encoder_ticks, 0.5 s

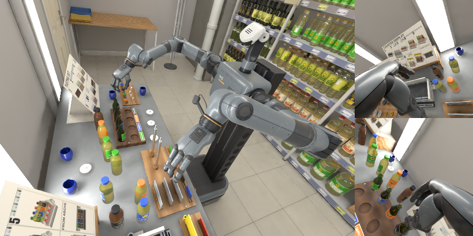R joints 71 79 -67 104 83 -51 21, 657 -249 250, 2 0 -100, 91 42 2, 35, tips 17 21 123, 26 72 125, 6 73 125, -13 40 67. L joints 66 99 -45 98 -99 79 -136, 559 377 372, 0 0 -100, -91 -42 0, 96, tips 17 13 122, 29 -106 123, 6 -107 125, -18 -107 121. Torso joints 677. Base. Camera 763 644 815, -38 -67 -64, -92 36 17
2854,2942,1288,3228,2989,1470,2283,35,17,21,123,26,72,125,6,73,125,-13,40,67,2802,3173,1533,3165,922,2951,503,96,17,13,122,29,-106,123,6,-107,125,-18,-107,121,677,0,0,2048

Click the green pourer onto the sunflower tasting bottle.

2757,3052,1328,3164,3176,1511,2005,35,17,21,123,26,72,125,6,73,125,-13,40,67,2799,3174,1531,3168,921,2947,505,96,17,13,122,29,-106,123,6,-107,125,-18,-107,121,679,0,0,2048
